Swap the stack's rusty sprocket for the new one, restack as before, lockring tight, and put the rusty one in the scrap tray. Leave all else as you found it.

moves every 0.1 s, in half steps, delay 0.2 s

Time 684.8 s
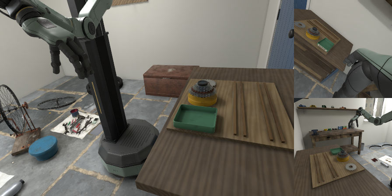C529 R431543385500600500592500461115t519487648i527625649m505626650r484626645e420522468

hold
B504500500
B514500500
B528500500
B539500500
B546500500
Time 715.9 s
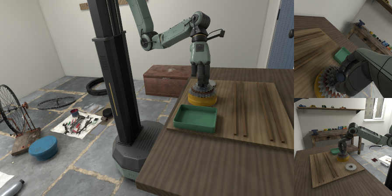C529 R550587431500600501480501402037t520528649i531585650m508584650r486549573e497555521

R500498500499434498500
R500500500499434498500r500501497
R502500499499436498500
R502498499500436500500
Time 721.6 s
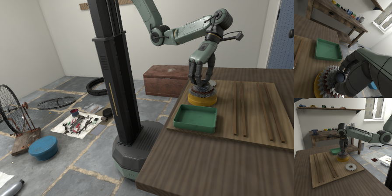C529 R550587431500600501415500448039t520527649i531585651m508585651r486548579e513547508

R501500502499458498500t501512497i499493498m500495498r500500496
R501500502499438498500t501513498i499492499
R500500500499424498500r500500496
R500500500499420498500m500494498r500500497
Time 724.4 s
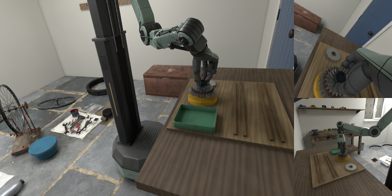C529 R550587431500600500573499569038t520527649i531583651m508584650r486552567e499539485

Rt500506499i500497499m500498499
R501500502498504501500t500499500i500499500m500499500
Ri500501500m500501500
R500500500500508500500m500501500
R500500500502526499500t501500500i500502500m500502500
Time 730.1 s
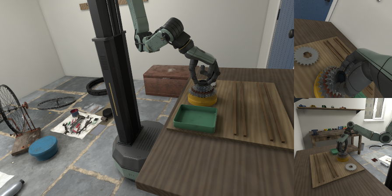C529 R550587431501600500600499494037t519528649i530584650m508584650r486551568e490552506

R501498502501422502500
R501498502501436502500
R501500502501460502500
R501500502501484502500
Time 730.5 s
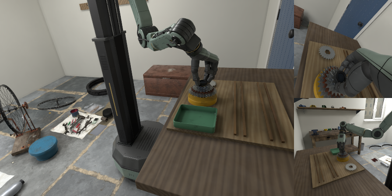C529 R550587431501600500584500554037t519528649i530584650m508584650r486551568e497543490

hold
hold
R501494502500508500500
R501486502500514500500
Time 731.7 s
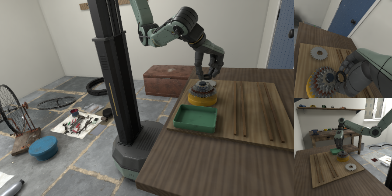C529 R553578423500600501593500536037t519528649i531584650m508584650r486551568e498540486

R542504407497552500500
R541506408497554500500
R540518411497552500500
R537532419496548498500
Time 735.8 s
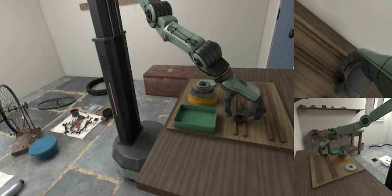C529 R571602383500600500592500460052t519520649i531592650m508592650r486548579e509517465

R494440515500502500500
R489444525500504500500
R484456537503504500500
R479468549503504500500
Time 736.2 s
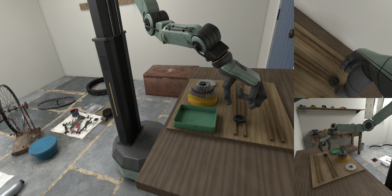C529 R570589386500600499591499458053t519520649i531592650m508592650r486548579e506526472

R475476560
R470488573501504502500
R464498582501504502500
R462504589503504500500
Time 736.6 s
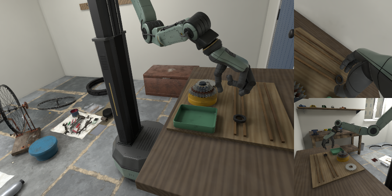C529 R565583396501600500589499455053t519520649i531592650m508592650r486548579e502537483

R461504590503504500500
R461504590501504502500
R463504586501504502500
R470504573503502500500
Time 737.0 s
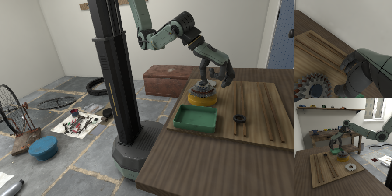C529 R556582417501600499587499451053t519520649i531592650m508592650r486548579e495549501

R478504552
R488504526
hold
hold
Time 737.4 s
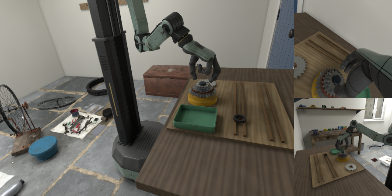C529 R550583431501600500586499450053t519520649i531592650m508592650r486548579e489555515

hold
R504510502500498500500
R507520502500494500500
R504524502
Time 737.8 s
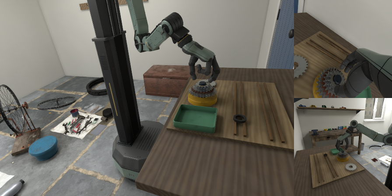C529 R549583431500600500587500450053t519520649i531592650m508592650r486548579e488555516

R502520499500498500500
R500512500
hold
hold
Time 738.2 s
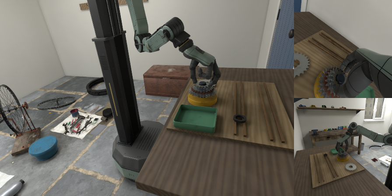C529 R550587431500600501588500453053t519520649i531592650m508592650r486548579e488555516

hold
hold
R499500498
R499500498
hold
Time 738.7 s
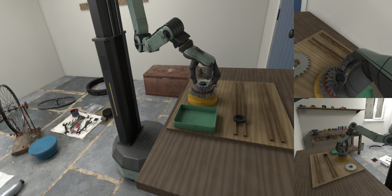C529 R550588431500600501588500453052t519520649i531592650m508592650r486548579e488555516

hold
Rt500504500i500496500m500496500
Rt500508500i500492500m500493500
Rt500511500i500490500m500490500
Rt500510500i500494500m500495500
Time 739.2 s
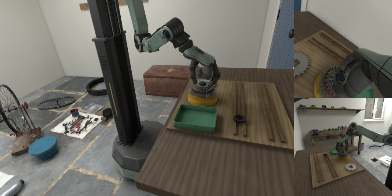C529 R550588431500600500588500453049t519522649i531590650m508590650r486548579e488555516

Rt501505500i500494500m500494500
Rt501503499i500498499m500498499
Rt501506498i499496499m500496498r500500498
Rt501511497i499494498m500494497r500500496
hold
Rr500500496
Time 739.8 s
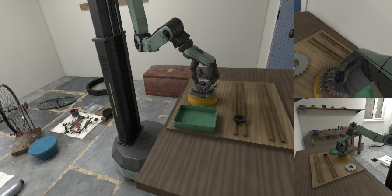C529 R550588431500600500588500453037t519527649i531583650m508584650r486548579e488555516

Rr500500497
Rr500500497
Rr500501497
Rt502516496i499492498m500492497r500501497
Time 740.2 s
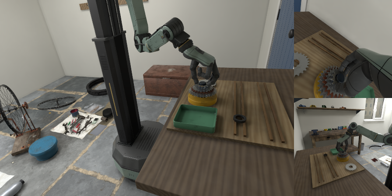C529 R550588431500600500588500453037t519527649i531583650m508584650r486548574e488555516

R500500500t502519496i499490498m500491497r500501497
R500498500r500501497
R501492502m499490497r500501498
R503488500r500502498
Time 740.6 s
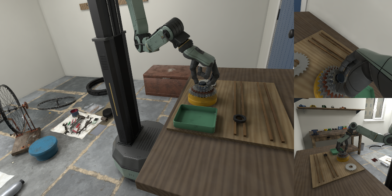C529 R550588431500600500588500453037t519528649i531583650m508584650r486549570e488555516

R500486500
R500480500t501516496i499492498m500492497
R500468500t501514497i499493498m500493497
R506464492
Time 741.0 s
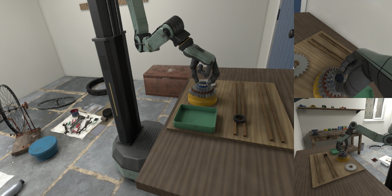C529 R550586431500600500588500453037t519527649i531583650m508584650r486551567e488555515

R518472477m500493498
R536484456
R554498437
R565508425t501515497
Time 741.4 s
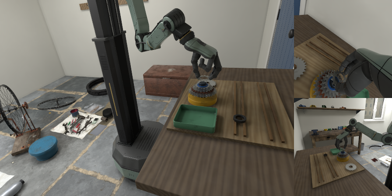C529 R552579429500600500588500453037t519527649i531583650m508584650r486552567e491553511

R567510421t501517496i499491498m500492497
R562516424t502518496m500491497
R557528431t502519496i499490498
R549546443
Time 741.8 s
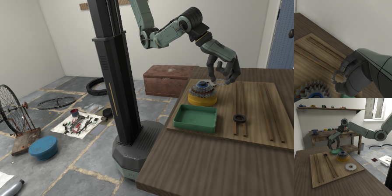C529 R565580413500600501588501453037t519527649i531583650m508584650r486552567e500546496

R536564456
R522572474
R511566488
R502546496
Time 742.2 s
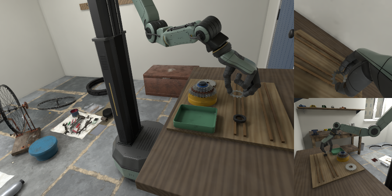C529 R576590400499600502588501453037t520528649i531583650m508584650r486552567e507537485

R497522500
Rt501517496i498491498m499492497
Rt501514497i499493498m499493498
R500500500
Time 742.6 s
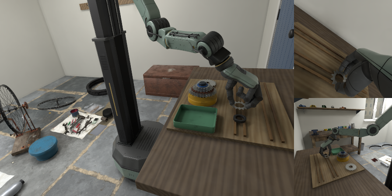C529 R578600398500600501588500453037t520528649i531583650m508584650r486552567e508535483

R502506499
R503518497
R502524496
R500520497
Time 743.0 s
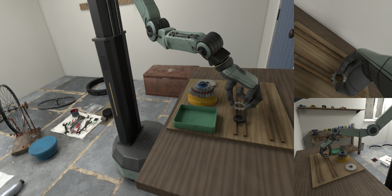C529 R578600398500600500588500453037t520528649i531583650m508584650r486552567e508535483

R502512499
hold
hold
Rt501513497
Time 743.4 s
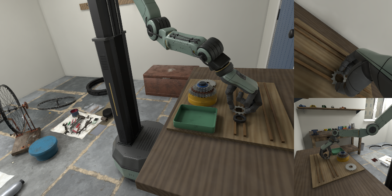C529 R578605398500600501588500453037t520527649i531583650m508584650r486552567e509534482

Rt500509498i499497499m500497498r500499502
Rt500498499i499505500m500505499r500497507
Rt500491500i499511500m500510500r500499509
Rt500488500i500511500m501511500r500500508
Rm500507500r500499506
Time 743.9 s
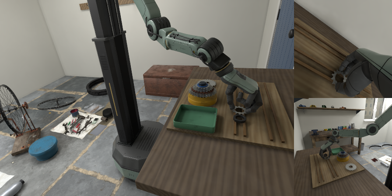C529 R578605398500600500588500453038t520528648i531585650m508585650r486550570e509534482

Rt500496500
hold
hold
hold
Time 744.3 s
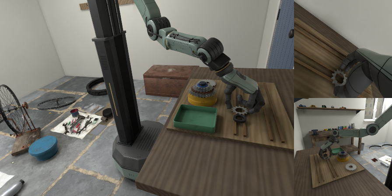C529 R578605398500600500588500453060t520516648i531596650m508595650r486548579e509534482

R500498500
R500480500
R498460501500498500500
R497446503500496500500
R495438507500494500500
R486436517500492500500
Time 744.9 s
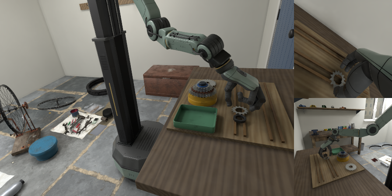C529 R578602398500600500588500453060t520516649i531596650m508596650r486548580e508535483

R475440529501492502500
R462454545501492502500
R451468560500492500500
R443486572503492500500
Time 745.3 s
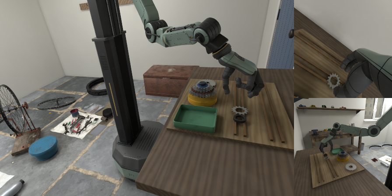C529 R575587401500600500591500458060t520516649i531596650m508596650r486548580e506538486

R437498577503490500500
R435504578501490502500
R437506577501490502500
R448504565
